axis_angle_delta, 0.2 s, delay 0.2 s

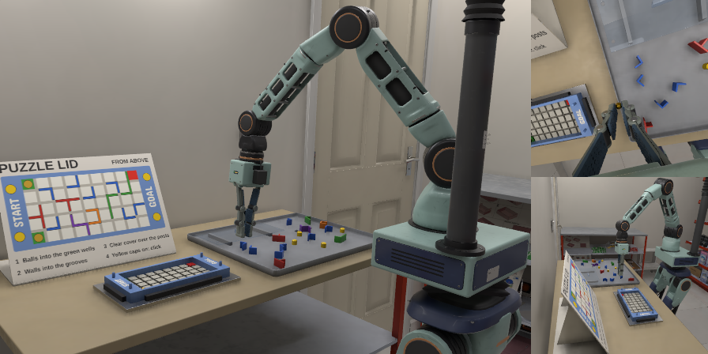R 482 197 92, 0 9 -100, -2 -100 -9, 13. Base. Camera -516 1041 459, 73 -67 -17, -67 -74 3

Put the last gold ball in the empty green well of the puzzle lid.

position: 1.0 12.2 -0.1; rotation: 1.00 -0.01 0.06 9.7; gripper: 1.0
base: 0.0 0.0 0.0
